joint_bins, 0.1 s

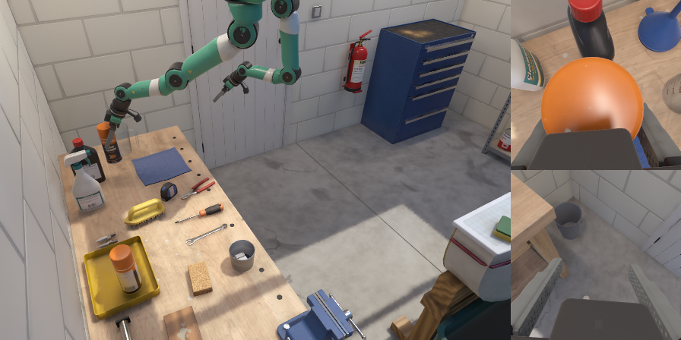R joints 0 -15 109 0 -53 0, 353 -201 167, 66 0 -75, 0 -100 1, 80. L joints 20 49 31 -11 -54 23, 538 428 204, 37 29 -88, 61 -79 0, 65. Torso joints 552. Base. Camera -553 1315 1038, 33 -72 -62, -91 -42 0

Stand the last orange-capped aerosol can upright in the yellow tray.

128 128 128 128 128 128 255 128 129 127 128 129 128 176 128 120 136 130
